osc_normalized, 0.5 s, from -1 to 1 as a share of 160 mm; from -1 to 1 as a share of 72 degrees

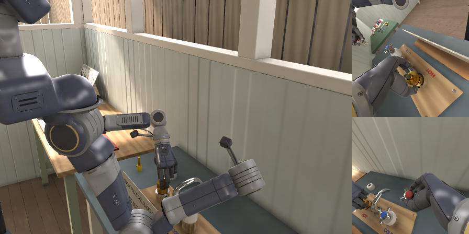R 481 -347 220, 8 71 -70, 99 -11 0, 13, tips 15 27 124, 16 64 125, 6 45 62, -10 43 55, -22 42 51. L 469 -48 94, 0 1 -100, 46 89 1, 47, tips 15 -16 124, 24 -77 125, 6 -77 126, -10 -41 65, -22 -39 59. Base. Camera -198 -841 740, 64 69 -35, 73 -68 0

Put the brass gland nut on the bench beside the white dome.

[0.001, -0.003, -0.001, 0.000, 0.000, 0.000, 1.00, 0.000, 0.000, 0.000, 0.000, 0.000, 0.000, 0.000, 0.000, 0.000, 0.000, 0.000, 0.000, 0.000, 0.000, 0.000, 0.005, -0.006, 0.002, -0.004, 0.002, -0.531, 0.33, 0.000, -0.035, 0.000, 0.005, 0.048, 0.005, 0.002, 0.045, 0.000, 0.000, 0.000, 0.000, 0.000, 0.000, 0.000, 0.000, 0.000, 0.000]
